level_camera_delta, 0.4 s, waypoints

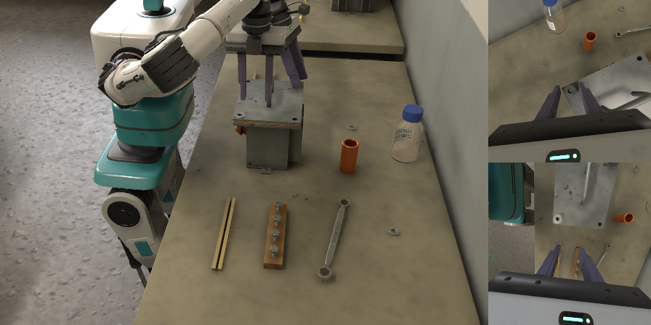R 25 610 1114, 0 100 0, 99 0 -15, 47. L 157 700 1367, 34 93 -15, -41 0 -91, 47. Base. Camera 1784, 0 59 81, 100 0 0

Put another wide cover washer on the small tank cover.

L522467506501503504500 B500500500
